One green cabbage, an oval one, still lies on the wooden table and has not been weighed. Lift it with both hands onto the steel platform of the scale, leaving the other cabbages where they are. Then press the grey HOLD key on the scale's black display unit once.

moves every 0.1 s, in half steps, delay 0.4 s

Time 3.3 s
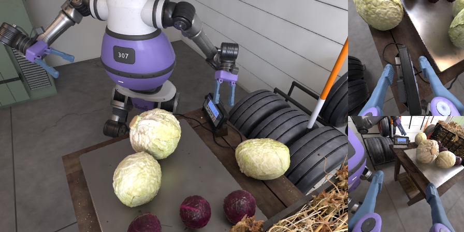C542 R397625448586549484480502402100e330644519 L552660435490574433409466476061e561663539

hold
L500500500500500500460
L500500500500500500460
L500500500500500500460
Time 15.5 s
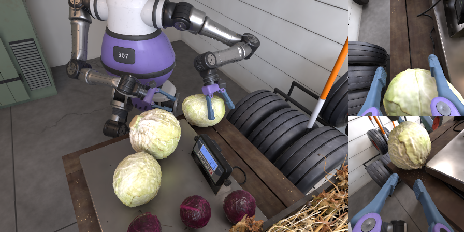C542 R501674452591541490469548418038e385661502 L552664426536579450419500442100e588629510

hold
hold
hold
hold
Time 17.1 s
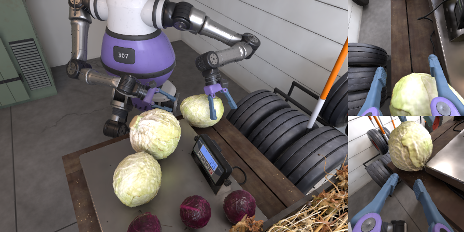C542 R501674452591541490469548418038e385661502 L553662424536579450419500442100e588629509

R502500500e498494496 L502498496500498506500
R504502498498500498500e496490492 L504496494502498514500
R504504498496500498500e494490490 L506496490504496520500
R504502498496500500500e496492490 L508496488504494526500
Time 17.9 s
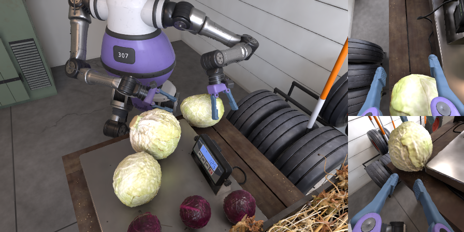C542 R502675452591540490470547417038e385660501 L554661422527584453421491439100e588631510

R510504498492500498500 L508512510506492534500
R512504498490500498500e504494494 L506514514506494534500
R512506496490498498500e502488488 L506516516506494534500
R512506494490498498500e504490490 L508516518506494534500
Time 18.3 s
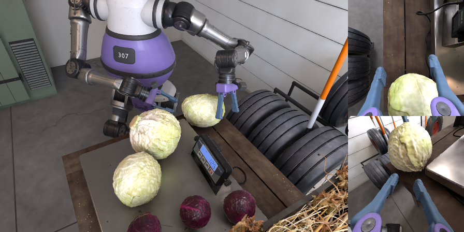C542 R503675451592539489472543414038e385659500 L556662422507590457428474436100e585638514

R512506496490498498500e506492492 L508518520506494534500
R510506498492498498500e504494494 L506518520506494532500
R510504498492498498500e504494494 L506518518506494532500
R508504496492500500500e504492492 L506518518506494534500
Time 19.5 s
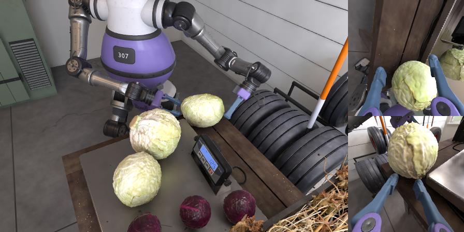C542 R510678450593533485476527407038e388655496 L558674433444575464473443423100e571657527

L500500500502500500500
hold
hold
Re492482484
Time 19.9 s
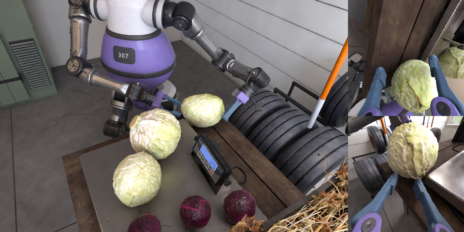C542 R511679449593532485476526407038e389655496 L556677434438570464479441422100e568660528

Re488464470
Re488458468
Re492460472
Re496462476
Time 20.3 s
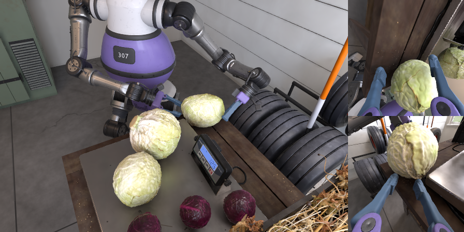C542 R511679449593532485476526407038e389655496 L556677434438570465479442421100e568660528

Re498468480
hold
hold
Re500496498
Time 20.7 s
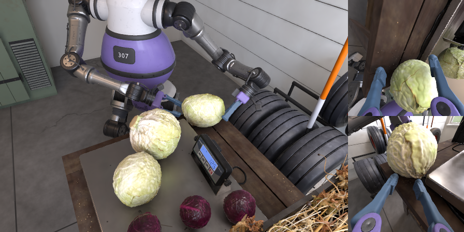C542 R511679449593532485476526407038e387646489 L556677434438570465479442421100e568660528

hold
hold
hold
R500498500
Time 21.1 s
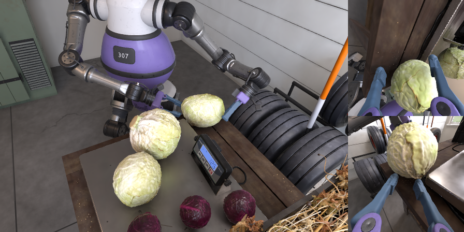C542 R511679449593532485476526407038e387642487 L556677434438570465479442421100e568660528

R508498498 L488500502
R518498494 L474500506
R524500492 L470502508
R522500490 L472500506
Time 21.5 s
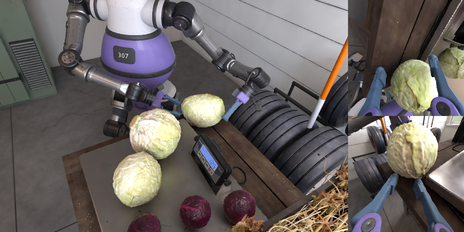C542 R511679449593532485476526407038e387642487 L556677434438570465479442421100e568660528

R524498488 L472502508
R526496488 L476506510
R524490488 L478510514
R524490488 L476510514
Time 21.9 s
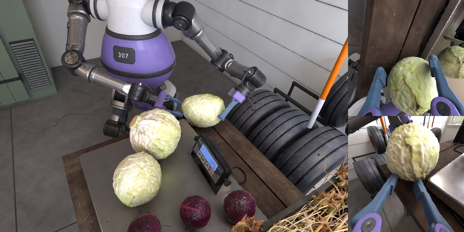C542 R513679449593533485476526406039e390642487 L552677435439570464480442421100e567661529

hold
hold
R522488490 L478508512
R522484490 L478506512
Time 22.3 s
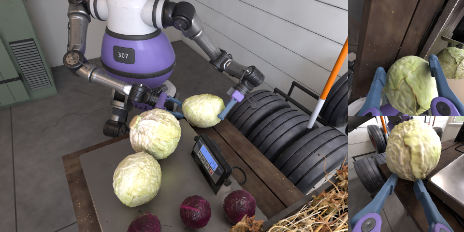C542 R514680448593533486477526406039e391643488 L551676435439569461484441421100e566661530

R522478490 L478500512
R524472490 L476492512
R524464488498504496500 L476484512
R522458490 L476478514
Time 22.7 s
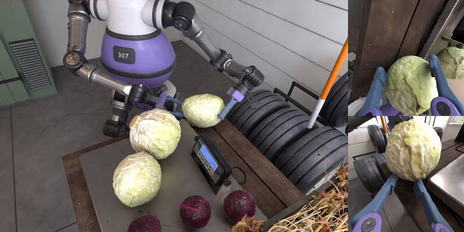C542 R514680448593533487477526406039e391644488 L551676435439569461484441421100e566661531

R522458490 L476478514
R524460490 L476482512
R522466488 L476488512
hold
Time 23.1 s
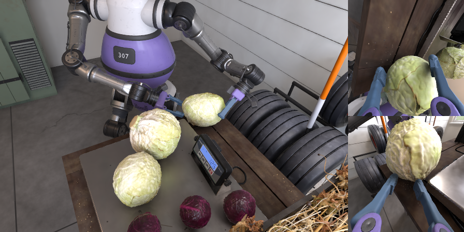C542 R514678448593534487477526406039e391641486 L551673435440570461484441421100e566661530

R522478490
hold
hold
R522472488 L476492514
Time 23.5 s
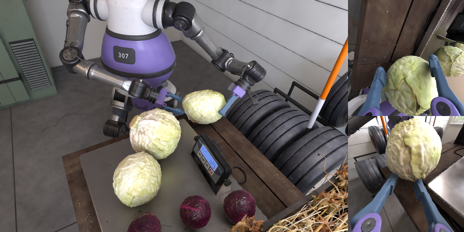C542 R514674448593534487477526406039e390637484 L551670435440570461484442420100e568660529

R522464488 L476484514
R522454488 L474476512
R520448488 L474470512
R512446484 L466466506500512498500
R500446476 L454466500
R484454468 L440472490
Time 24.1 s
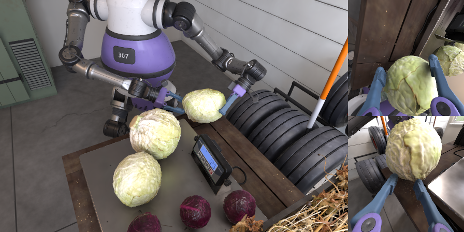C542 R514673448593534487478526406039e390635483 L551669435440570461484442421100e568659529

R472462460 L430480482
R462470456 L424488478
R458476456 L422494476
R458480458 L428498478
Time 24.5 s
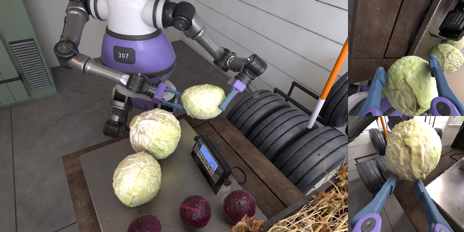C542 R512666447593534487477526406039e387628480 L548662433440570461484442420100e570658526

R460484462 L434498480
R466490466 L442504484
R472496470 L450508488
R486502478 L464514494
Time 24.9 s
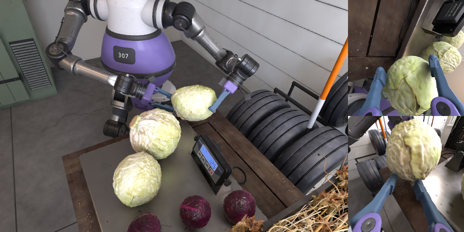C542 R500663440593534487477526406039e378632482 L537659426440570462484442420100e572657519

R502508486 L476518502
R512508492 L480518508
R518502492 L478514510
R520496492 L478508512
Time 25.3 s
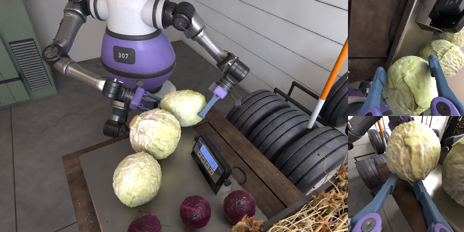C542 R490664434593534487477526406039e372636485 L527661420440570463483443420100e572656512

hold
hold
R516494494 L482508510
R514494494 L484508508
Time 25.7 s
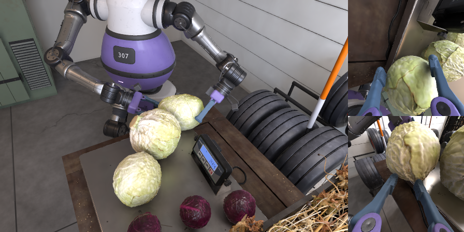C542 R489668432593533486477525406039e373640487 L526664419440571463482442420100e571657512

R510496496 L488508508
R506496496 L492508508
R502496498 L496508506
R496496500 L500508504
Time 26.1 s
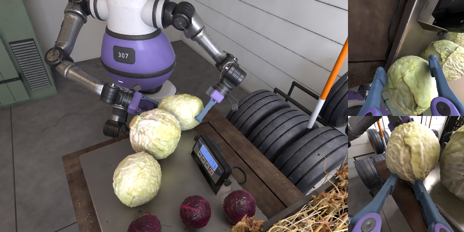C542 R489668432594532486477525406039e373640487 L525664419440570462482442421100e571657513

R492496502 L504506502
R488500504 L510506502
R486500506 L512506500
R490500504 L508504498
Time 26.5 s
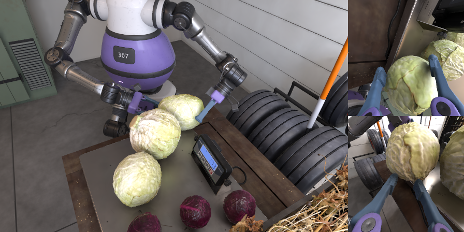C542 R489668433594532486477525406039e372640487 L526665419438569462482441421100e570658513

L504500498
hold
R500500500500500500540 L500500500500500500484
R494498502500500500540 L512494496
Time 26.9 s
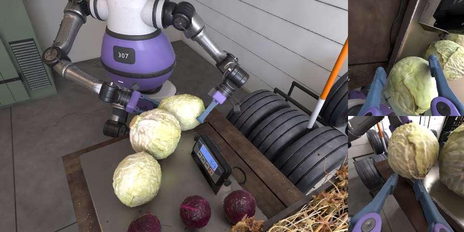C542 R487667434593532485476526406038e370640487 L528666419438570464480442421100e571657513

R484496506500500500538 L530486492
R476492510 L544468484498502496513
R470490514500500500483 L550450476494502490511
R464486516 L542434470490504480500
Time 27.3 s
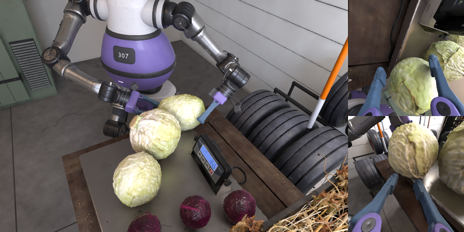C542 R486667434593532485476526406038e369640488 L528666419438570464479442421100e571657512

R458482518498498502492 L524422468486508474506
R454476520 L514424464484508470500
R454470522496498502509 L510432460484508470496
R454466522496498504500 L508444456482508470500
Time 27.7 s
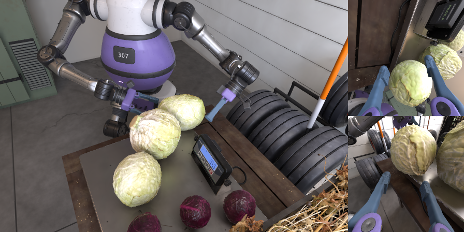C542 R481666436593532485476526406062e363638489 L537659416440571463477441423086e575652509

R456464522496498504517 L506456450482508470496
R458462520494496504500 L504466444484508472500
R458464520494496504508 L502474440484508472496
R460464520494496504500 L502482440484508472500e510426470
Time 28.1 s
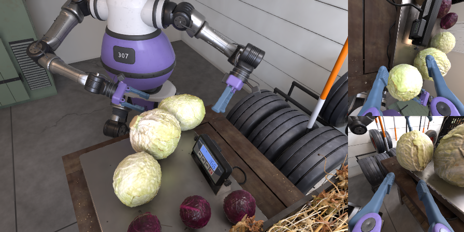C542 R472662439593533485476524406054e352634491 L541644409453578459461440430089e582638499

R464466520496496504500 L504488442484508474500e498454468
R466466518496496504508 L504492442484506476497e482498460
R464464518494498504500 L500494436484508474500e468526448
R462464518494498504506 L496496430484508472495
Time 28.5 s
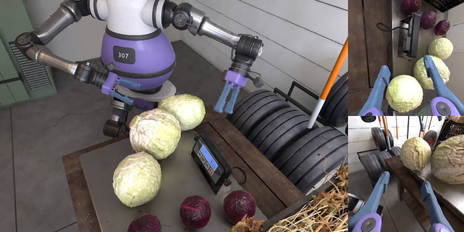C542 R462653444592535485477519405076e342626494 L542635397468582452443443440081e586621491

R462466518494496504500 L496496430482508470500
R468470518496496504504 L494506432482508472500
R474474514496498504500 L486524440484508476500
R478478510496498502500 L480542454488506482500
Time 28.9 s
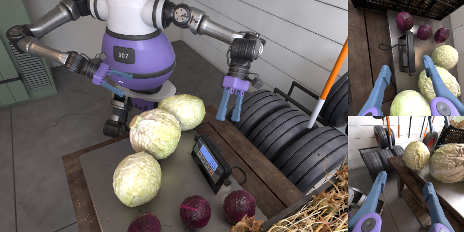C542 R454646448591538485478515403087e334619498 L544633384482581444429450450077e583618481

R482484508498498502503 L480550474494502490500
R488490506 L484542492
L490522500
L496506500
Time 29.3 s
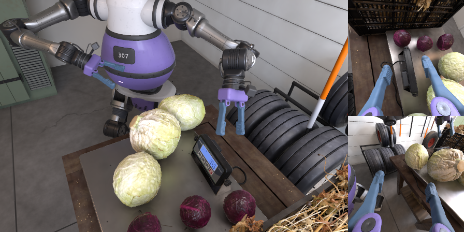C542 R446639452590540485480510403097e327614503 L543633369495576436417462461072e575623471

hold
R500500500
Le494508498
Le482528496
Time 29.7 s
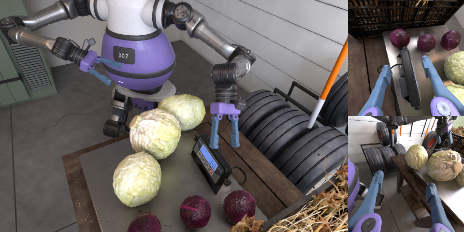C542 R443635453590541485480508402100e325613505 L539642364499574433413466463072e572627470

Le470546494
Le462552492
Le458550490
Le452548490
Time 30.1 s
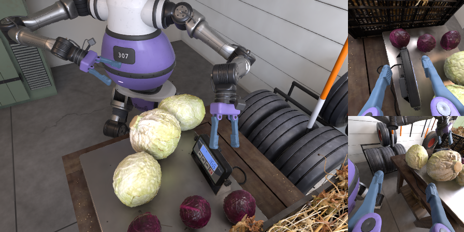C542 R443635453590541485480508402100e325613505 L539642364499574433414466463072e572628470

Le448546488
Le452538490
L500502500
hold
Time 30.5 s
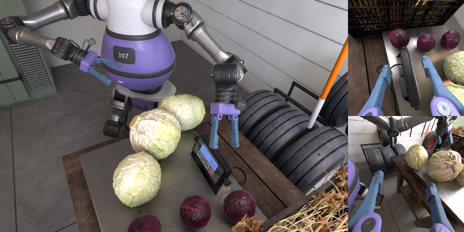C542 R443635453590541485480508402100e325613505 L539642364499574433414465464072e564638468

hold
L500500500
hold
L498506498500500500495
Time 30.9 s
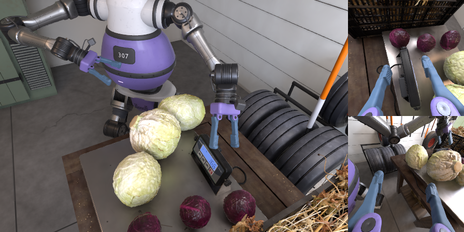C542 R443635453590541485480508402100e325613505 L539642364499574433414466464072e555646466

L494520494
L490536490500500500489
L486548486
L486552486500500500494
L488544488
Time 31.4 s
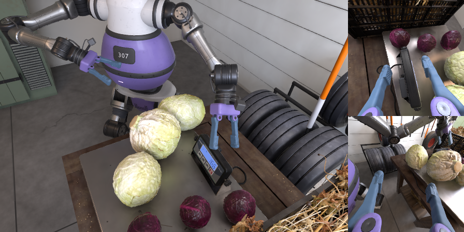C542 R443635453590541485480508402100e325613505 L539643364499574433413466463072e555646466

L490532492
hold
L500502500
L502498500500500500460
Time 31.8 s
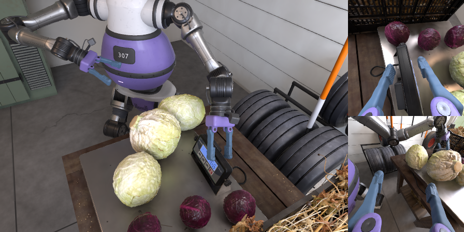C542 R443635453590541485480508402100e325613505 L536654361499574433413466463055e553649467

L500500500500500500460
L500500500500500500467
hold
L500498500
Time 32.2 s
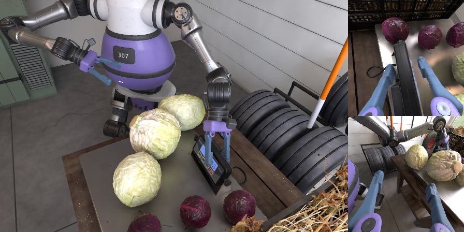C542 R443635453590541485480508402100e325613505 L535657360499574433413466463051e552650468

L500486500
L500470502
L514458514500502500500
L532460536500506500500
